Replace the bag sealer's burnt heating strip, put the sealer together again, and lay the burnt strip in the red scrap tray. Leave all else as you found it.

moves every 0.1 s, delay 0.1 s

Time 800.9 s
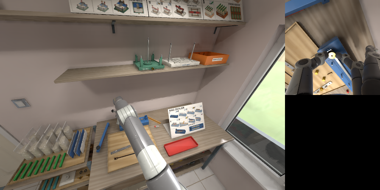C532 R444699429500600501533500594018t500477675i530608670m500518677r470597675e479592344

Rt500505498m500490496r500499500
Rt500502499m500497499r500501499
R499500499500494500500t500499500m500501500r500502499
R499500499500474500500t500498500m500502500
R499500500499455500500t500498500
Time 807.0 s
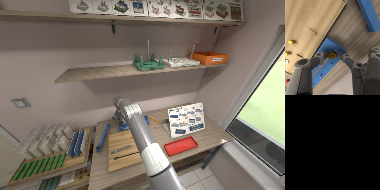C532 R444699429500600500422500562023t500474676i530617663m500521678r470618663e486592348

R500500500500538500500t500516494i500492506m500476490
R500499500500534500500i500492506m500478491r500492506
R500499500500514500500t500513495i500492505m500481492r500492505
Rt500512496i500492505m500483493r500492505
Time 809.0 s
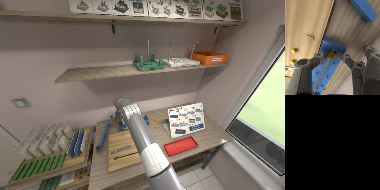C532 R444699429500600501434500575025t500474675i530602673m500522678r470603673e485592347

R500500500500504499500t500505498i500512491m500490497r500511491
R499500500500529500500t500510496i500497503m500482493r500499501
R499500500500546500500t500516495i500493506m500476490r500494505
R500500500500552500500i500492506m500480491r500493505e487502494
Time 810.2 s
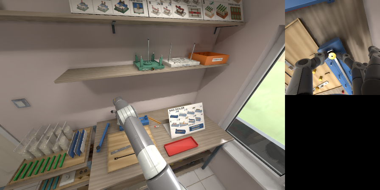C532 R443699429500600500516500599021t500476675i530613666m500520677r470613667e480593345

R501499500500449500500m500499499
R501499500500449500500
R500500500500452500500t500502501i500510492m500500501r500511491
R500500500500470500500t500503501m500503501
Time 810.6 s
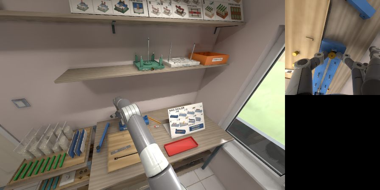C532 R444699429500600500433500574023t500474675i530615665m500520677r470614666e485592347

R500500500500492500500t500504499i500506495m500493498r500507494
R500500500500519500500t500511496i500495504m500482493r500498502
R500501500500542500500t500516494i500492506m500476490r500492506
R500500500500551500500t500514494i500492506m500479491
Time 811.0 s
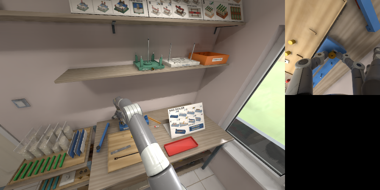C532 R444699429500600500429500571020t500476676i530622659m500519677r470622659e485592347

R500500500500552500500t500514495i500492506m500480492r500492506
R500500500500552500500i500492505m500481493r500492505
R500499500500550500500t500511496i500493504m500483494
R500500500500534500500t500505499i500499500m500492498r500499500
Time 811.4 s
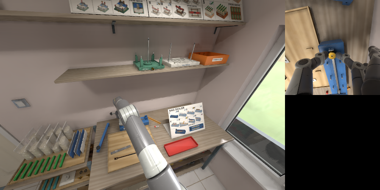C532 R444699429500600500502500600019t500476675i530611667m500519677r470612667e481593345

Rt500499500i500506496m500500499r500506496
R499500500500485500500t500498500m500501500
R499500500500461500500
R500500500500451500500
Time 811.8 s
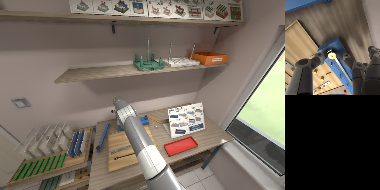C532 R444699429500600500522500598022t500475676i530613666m500521677r470614666e479593344

R501499500500449500500
R501500500500449500500
R500500500500449500500t500501500
R501500500500461500500t500503499i500510493m500497499r500509493
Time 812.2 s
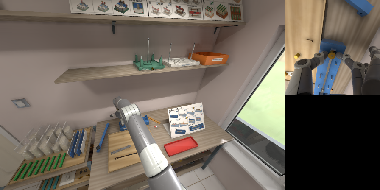C532 R444699429500600501438500579023t500474675i530614665m500520677r470615665e485592347

R500500500500483500500t500510497i500505497m500486495r500504497
R500500500500509500500t500516494i500495504m500476490r500495503
R500500500499535500500t500517494i500492506m500475489r500492506
R500499500499549500500i500494505m500477490r500492506
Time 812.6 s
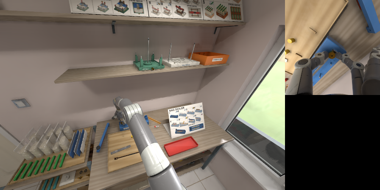C532 R444699429500600501425500566018t500476675i530618663m500517676r470618662e486592347

R500499499500551500500t500515495i500498501m500478491r500492505
R500499499500551500500t500514495m500480492r500492505
R499500499500551500500t500513496i500498501m500481493r500492505
R499500500500543500500t500508498m500488496r500497502
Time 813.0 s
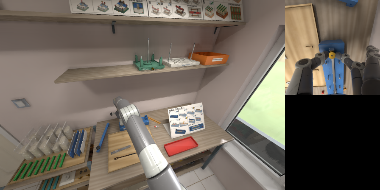C532 R444699429500600500494500600017t500477675i530609669m500518677r470607670e482593346

R499499499500522500500t500501499i500501500m500498499r500503498
R499500500500496500500t500499500m500501500r500505497
R499500500500470500500t500498500m500501500
R499500500500453500500
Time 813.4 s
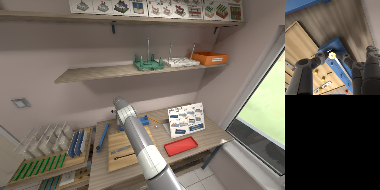C532 R444699429500600500528500596020t500476675i530610669m500519677r470607670e479593345

R500500500500448500500
R501500500500448500500m500499499
R501499500500449500500
R501499500500454500500
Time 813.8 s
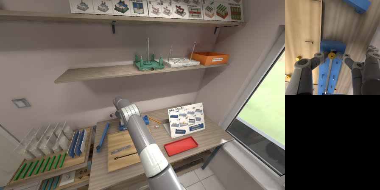C532 R444699429500600500445500583022t500474675i530610669m500520677r470609669e485592347

R500500500500474500500t500500499
R500500500500493500500t500501499m500499500
hold
R500500500
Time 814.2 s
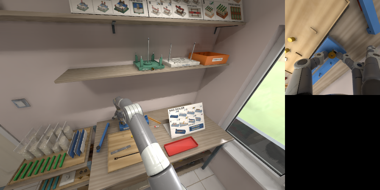C532 R444699429500600500420500560023t500474675i530610669m500520677r470609669e486592348

Ri500514488m500497500r500515488
Rt500508498i500511491m500487496r500510493
R500500500500506500500t500515495i500504497m500477490r500501500
R500500500500525500500t500517494i500492506m500475489r500492506
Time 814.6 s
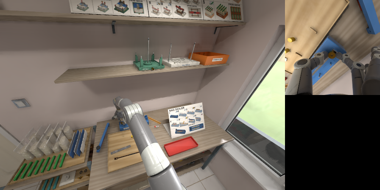C532 R444699429500600500421500562020t500475675i530619661m500518677r470619662e486592348

R500500500500544500500t500518494i500492506m500475489e488501494
R500500500500551500500i500492506r500492505
R500500499500551500500t500517494i500492505r500492505
R500500499500551500500t500516494i500492505m500476490r500492505
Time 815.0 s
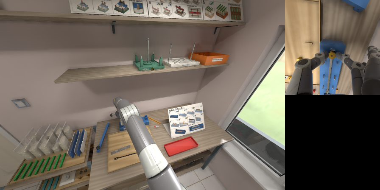C532 R444699429500600500476500597018t500476675i530611668m500518676r470609669e482593346

R500500500500548500500t500512496i500496502m500481493
R499500500500531500500t500505499i500502499m500492498r500501499
R499500500500508500500t500499500i500505497m500500499r500505497
R499500500500480500500t500499500i500505497m500501500
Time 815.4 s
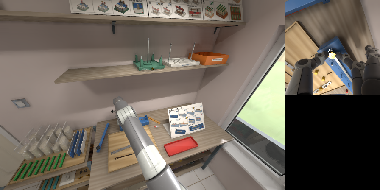C532 R444699429500600500533500595020t500476675i530607671m500519677r470604672e479594344

R499500500500457500500
R501500500500449500500
R501499500500449500500
R500499500500449500500m500498499
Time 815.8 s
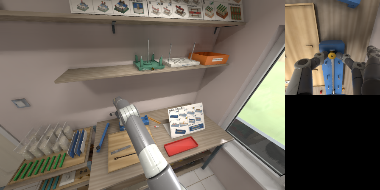C532 R443699429500600500470500596022t500475675i530610668m500521677r470608670e481593345

R501500500500449500500t500499500i500510493m500501500r500514490
R501500501500465500500t500506498i500511491m500490497r500513490
R500500500t500513496i500504497m500480493r500504497
Rt500518494i500497502m500474489r500494504
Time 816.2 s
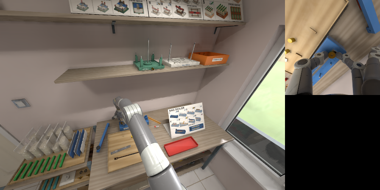C532 R443699429500600500421500561020t500475675i530618663m500518676r470619662e485592347

R500500500500502500500i500496503r500492506
R500500500500517500500t500518493i500496503r500492505
R500500500500538500500i500498502m500476489r500492505
R500500499500549500500t500517494r500492505
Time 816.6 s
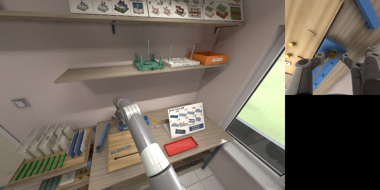C532 R444699429500600500434500575017t500477675i530610669m500517676r470609668e485592347

R500500499500551500500i500499501r500492505
R500500500500551500500i500497501m500475489r500492505
R500500500500551500500
R500500500500539500500t500509497i500500499m500487495r500499500
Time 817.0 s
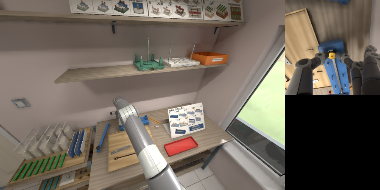C532 R444699429501600500507500600017t500477675i530606672m500518676r470600674e481593345

R500500499500518500500t500501500i500506496m500499500r500504498
R502500499t500498500i500506497m500501500r500505497
R502500499500499500500t500498500i500506496
Ri500505497m500499499r500501499
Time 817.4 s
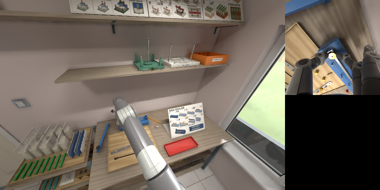C532 R443699429500600500532500595022t500476675i530606672m500521678r470603673e479593344

R500500500
hold
Rm500498499
hold
R500500500500488500500m500498499
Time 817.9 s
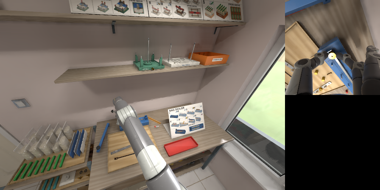C532 R444699429500600500532500595023t500475675i530610669m500521677r470603672e479593344

R500500500500467500500t500500499m500497499
R500499500500452500500
R501499500500448500500
R500500500500459500500t500504500i500514489m500495499r500520486
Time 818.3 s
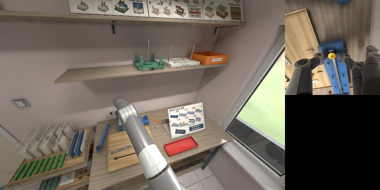C532 R444699429500600500487500599022t500475675i530610669m500520676r470603672e481593345

R500500500500480500500t500511497i500510492m500485494r500514491
Rt500518494i500504497m500475489r500502499
R501500500500501500500t500515495i500494504m500478491r500492505
R501500500500512500500t500512496i500492506m500482493r500492505
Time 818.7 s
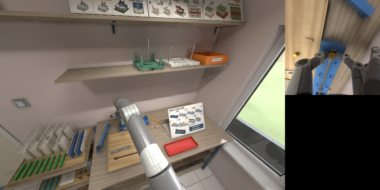C532 R443699429500600500451500587019t500476675i530619662m500518676r470616664e484592347

R501500500500533500500t500514495i500492506m500480492r500492505
R501500500500548500500t500516494i500492505m500477490r500492505
R500500500500551500500t500516494m500476490r500492505
R499500500500543500500t500510497i500499501m500485495r500497501
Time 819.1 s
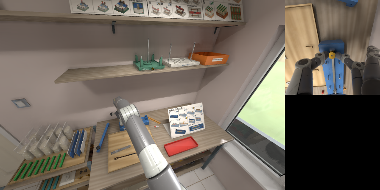C532 R444699429500600500493500600017t500477675i530609669m500518676r470605671e481592345

R499500500500522500500t500502499i500505497m500497499r500504498
Rt500498500m500501500r500506496
Rr500505497
R501500499500499500500
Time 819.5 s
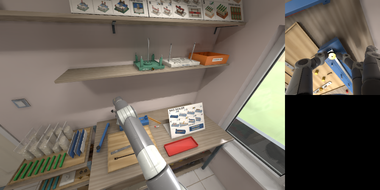C532 R443699429501600500532500595021t500476675i530609670m500520677r470605671e479593344

hold
Rm500498499
R500500500
hold
R501494499500499500500m500497499
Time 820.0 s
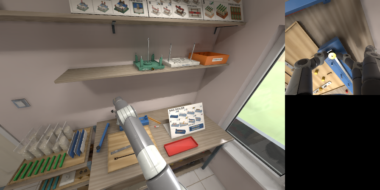C532 R444699429501600500532500595023t500475675i530608670m500521677r470607670e479593344

R503478498500497500500
R508468495500491500500t500498500m500499499
R519474489500481500500t500499500i500505496m500503500r500504497
R527486484499473500500t500498500m500506501r500511493
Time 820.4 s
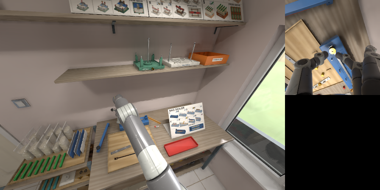C532 R446690427500600501521499598021t500474675i530608670m500519676r470607670e482583341

R531494483499469500500t500498501i500513490m500506502r500512492
R531498482500469500500t500498501i500512491r500511492
R531500482500469500500r500508494
R530500483499469500500m500501500
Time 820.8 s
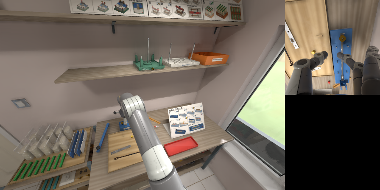C532 R458688420500600501479499598029t500472675i530614666m500525678r470619662e490572338

R530500483499469499500t500499500i500505496m500501500r500503497
R531500482499469499500i500505496
R531499482499470500500i500505496r500501499
R531500483500470500500i500505495
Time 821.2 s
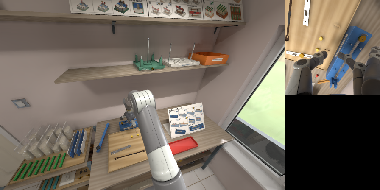C532 R472688412500600500436500576031t500472676i530619662m500526678r470624658e501563336

R531500483500469499500
R530500483499469499500i500504496
R530500483499469500500i500503497
R531500482500469500500i500503497
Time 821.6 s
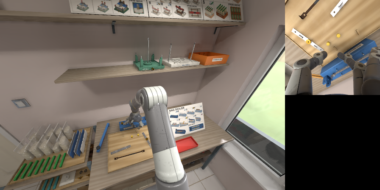C532 R486688405500600500407500537031t500471676i530620661m500526678r470625657e512556333

R531500482500470500500
R530503483499470500500i500503497e519492492
R531509483499469499500i500503497e519495495
R528516484500472499500i500506494e519499500
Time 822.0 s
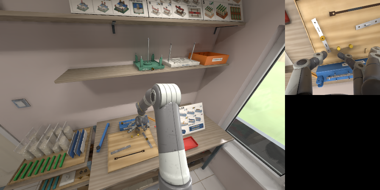C532 R499688397499600500401499490031t500471676i530618662m500526678r470625657e523551329

R523526487500477500500e516506508
R515532491500484500500
R508531496500492500500
R503524498500497500500
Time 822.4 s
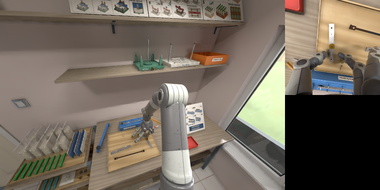C532 R510701390500600500411500454031t500471676i530619662m500526678r470625657e530555333

R501512499
hold
hold
hold
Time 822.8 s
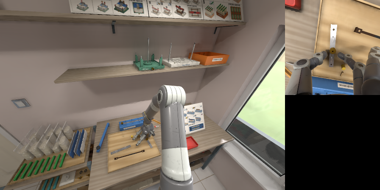C532 R510705390500600500412500452031t500471676i530619662m500526678r470625657e530556335

hold
R499505500
R498510500
R498512500499500499500
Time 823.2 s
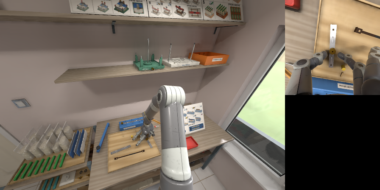C532 R510707390500600500412500453031t500471676i530619662m500526678r470625657e530557336

R499510500
R500510500
R501509500
R501506500
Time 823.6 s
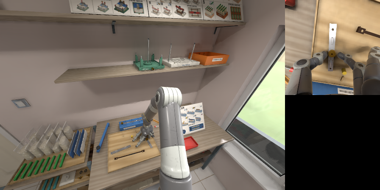C532 R510712390501600499412500453031t500471676i530619662m500526678r470625657e528560339

hold
hold
Rt500504500m500496500
Rt500505500
Rm500495500
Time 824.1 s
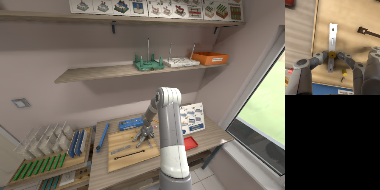C532 R510713390501600499412500453030t500472676i530619662m500525678r470625657e528561340

Rt500505500m500495500
Rt500505500m500495500
Rt500502499m500496499
Rt500509496i500503498m500486494r500495505
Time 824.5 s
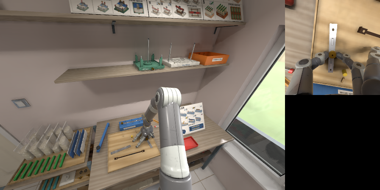C532 R510713390501600499412500453020t500477676i530619662m500521678r470625657e528561340

Rt500515494i500499501m500476489r500493506
Rt500516493i500495504m500474488r500493506
Rt500517493i500491507m500473488r500492506
Ri500492506r500492506
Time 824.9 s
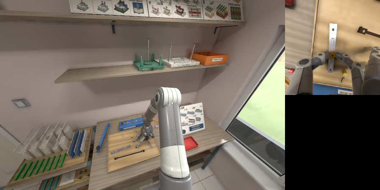C532 R510713390501600499412500453017t500478675i530618663m500519677r470619662e528561340

Ri500494504r500492506
R500499500i500496503r500492505
R500494500i500496502r500492505
R500489500i500496502r500493504
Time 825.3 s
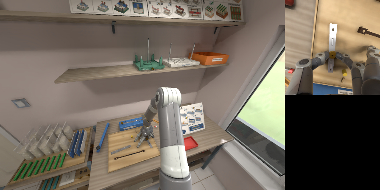C532 R510713390501600499412500453017t500478675i530610669m500519677r470609669e528561339

R500486499r500493504
R500485499i500495503
R500490500i500494503r500496502
hold
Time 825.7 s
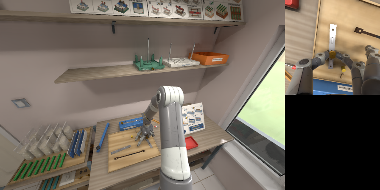C532 R510706390501600500412500452017t500478675i530604672m500519677r470601674e529557336

Ri500496502r500497501
Ri500496502
R500497500i500496502r500497501
R499484501500501500500
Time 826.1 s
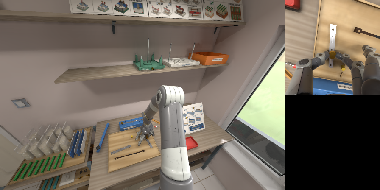C532 R510706390501600499412500453017t500478675i530599675m500519677r470597675e529557336

R499471504500503500500
R498464512500508501500
R495465521500513501500
R492473532499519500500
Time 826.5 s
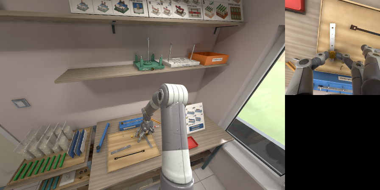C532 R509695393500600500409500458017t500478675i530596676m500519677r470596676e530552331

R490483541499524500500
R490492546500527501500
R490498547500528501500
R489500547500529501500
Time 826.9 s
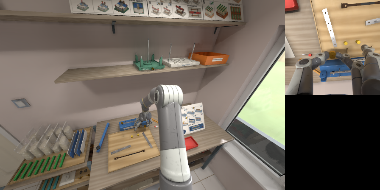C532 R505686410499600499400499492017t500478675i530596676m500519677r470596676e526556335

R489500547501529500500
R490500547501528500500
R490501546501527501500
R491508539501524501500
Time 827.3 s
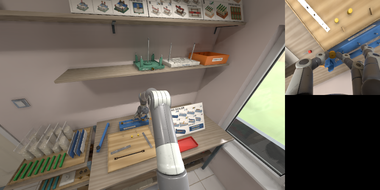C532 R501686431498600499407499537017t500478675i530596676m500519677r470596676e519570346

R493516530501518500500
R496520517502510500500
R500520506
R501512501
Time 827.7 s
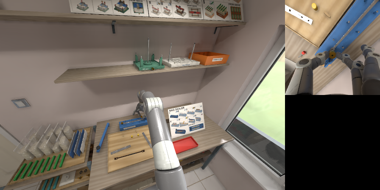C532 R497692444498600500421498561017t500478675i530596676m500519677r470596676e515585354

hold
R500500500500500500500
R500500499
hold
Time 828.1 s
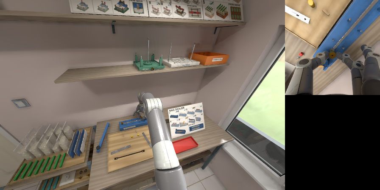C532 R497695445498600501421498562017t500478675i530596676m500519677r470596676e514586355

R500500500
hold
R501502500
R501505499500500501500
R501506499
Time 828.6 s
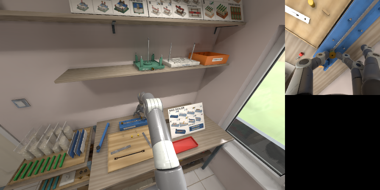C532 R498696445498600501421497562017t500478675i530596676m500519677r470596676e514586355

R501506500
R500506500
R500505500
hold
